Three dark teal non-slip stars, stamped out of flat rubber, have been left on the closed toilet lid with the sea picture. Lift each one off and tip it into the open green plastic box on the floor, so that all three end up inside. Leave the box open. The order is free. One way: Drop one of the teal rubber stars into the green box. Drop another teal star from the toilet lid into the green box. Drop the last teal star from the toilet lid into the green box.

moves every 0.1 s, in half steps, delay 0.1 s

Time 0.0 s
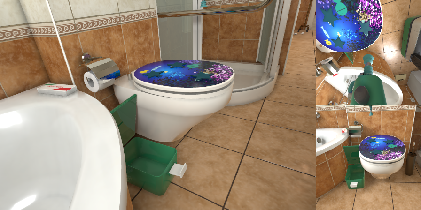C528 R539505428500600500583500444040e554459408

hold
R500510500500496500500
R502524502500490500500
R501544504500482500500
R501566506500472500500
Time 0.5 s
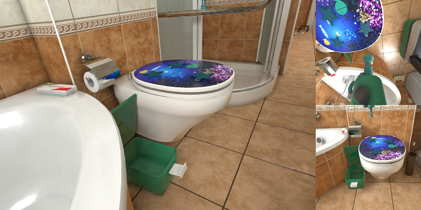C528 R539509429500600500586500449040e554461408

R501580506500466500500
R503582507500464500500
R503582507500466500500
R501582506500466500500
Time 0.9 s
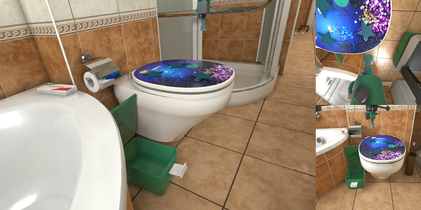C528 R540526430500600500596500471040e554475409

R501582506500464500500
R503582507500464500500
R505584509500466500500
R504582513500466500500
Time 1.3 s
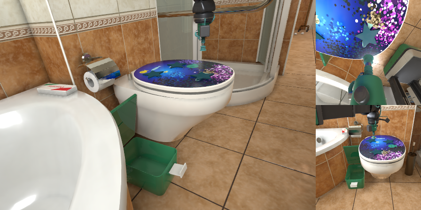C528 R540544431500600500600500498040e554490411

R504576515500468500500
R504570515500470500500
R504554513500476500500
R504534513500484500500
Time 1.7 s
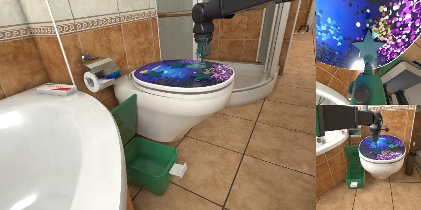C528 R541560434500600500598500521040e554505414

R503516509500492500500
hold
hold
hold
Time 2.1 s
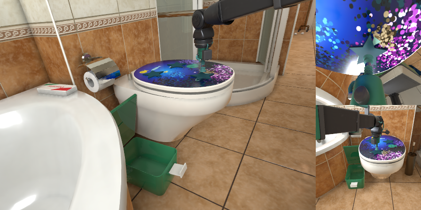C528 R541564436500600500596500526040e555510416

hold
R500510500500500500460
R500518500
R500522500
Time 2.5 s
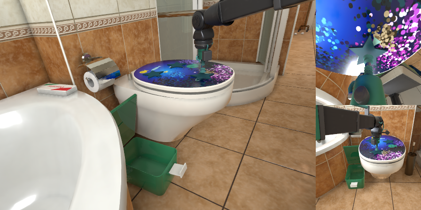C528 R541565436500600500596500526040e555510416

R500520500
R500516500
R500512500
hold
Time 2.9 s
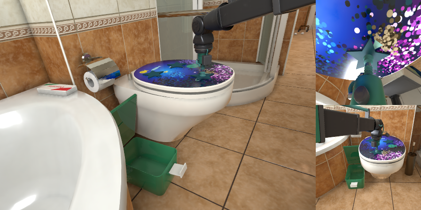C528 R541569436500600500596500526000e554514416

hold
R500488498
R494470497500498500500
R472446487500490500500
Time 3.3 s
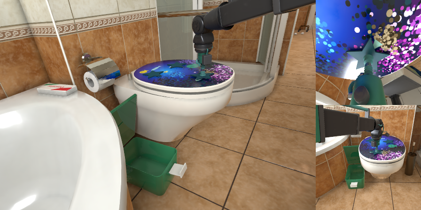C528 R541567436500600500596500526000e554513416

R445436475500482500500
R421450463500476500500
R408474457500476500500
R398490453500476502500
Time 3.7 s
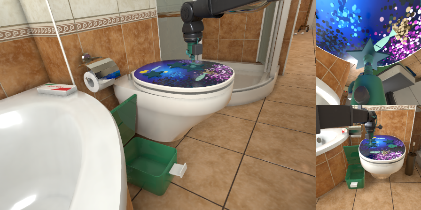C528 R528557430501600500592499540000e545504411

R396496453500474502500
R400500453500474500500
R398500453500476500500
R398500453500476500500
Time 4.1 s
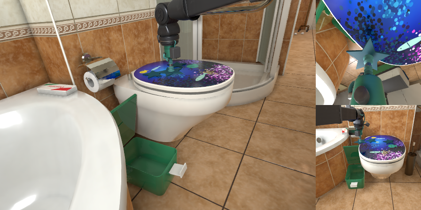C528 R506556419500600500583499556000e526503403

R402500454500476500500
R410500457500478502500
R425500465498482502500
R445500475498486500500
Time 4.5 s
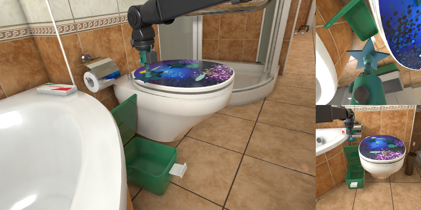C528 R486556410500600500572500569000e507503395

R468500485500492500500
R485500493
hold
hold
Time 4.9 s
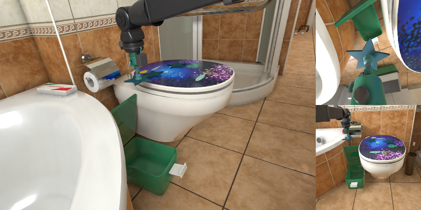C528 R479556407500600500569500573000e499503392

hold
R502502500
R502508500e502508500
R500516500e500516500
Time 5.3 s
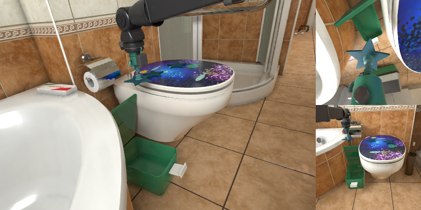C528 R480556407500600500569500573000e499503392

R500524500e500526500
R500532500e500534498
R500540500e500540500
R500546500e500546500
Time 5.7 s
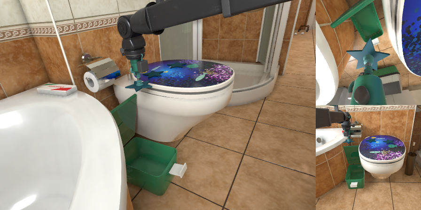C528 R480562407500600500569500573000e499508392

R500550500e500550500
R500546500e500546500
R500538500e500538500
R500528500e500528500
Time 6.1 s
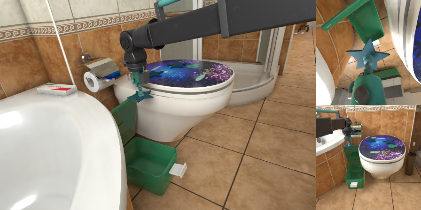C528 R480573407500600500569500573000e499519392

R500520500e500522500
R500528500e500530500
R500542498e500544498
R500546500e500546500
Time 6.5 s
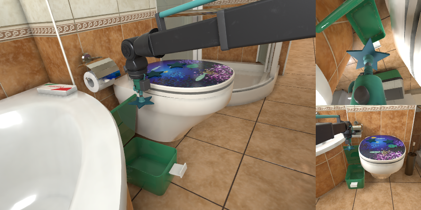C528 R480579407500600500569500573000e499525392

R500542500e500544500
R500542500e500544500
R500542500e500544500
R500546500e500546500
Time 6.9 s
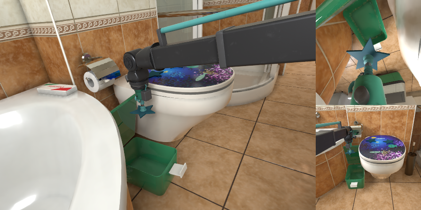C528 R480589407500600500569500573000e499535392

R500542500e500542500
R500538500e500538500
R500538500e500538500
R502534500e500534500
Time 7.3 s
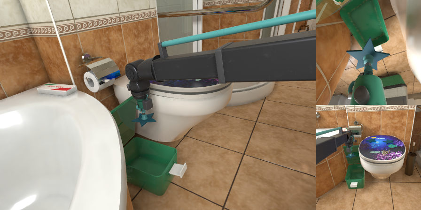C528 R480598407500600500569500573000e499544392

R502536500e500536500
R500544500e500544500
R500538500e500538500
R500534500e498534500
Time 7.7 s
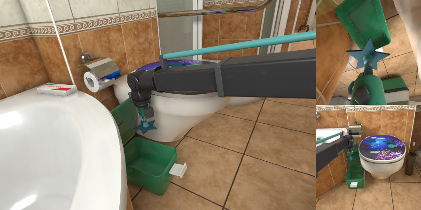C528 R480607407500600500569500573000e499552392

R500540500e500542500
R500544500e500544500
R500538500e500538500
R500536500e500536500
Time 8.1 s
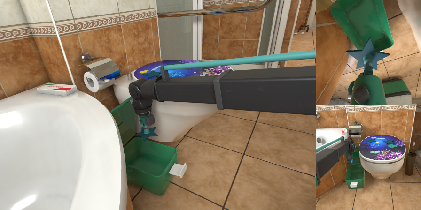C528 R480615407500600500569500573000e499561392

R500534500e500534500
R500528500e500530500
R500530500e500532500
R500530500e500532500
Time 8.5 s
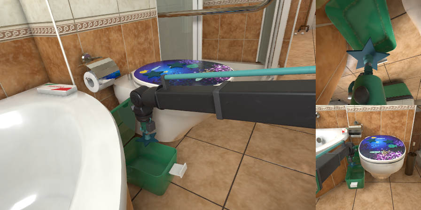C528 R480622407500600500569500573000e499568392

R500524500e502526500
R500514500e502516500
R500506500
hold
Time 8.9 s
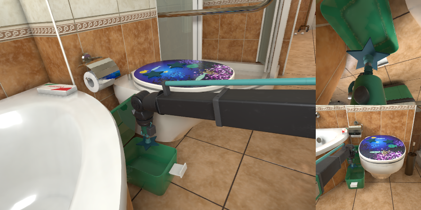C528 R480626407500600500569500573000e499573392

hold
R497516504
R492532509
R485558516
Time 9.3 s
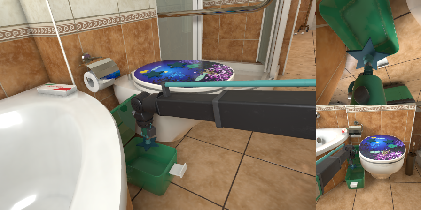C528 R479629408500600500569500573000e499575392

R481580519
R481594519
R483600518
R486604514
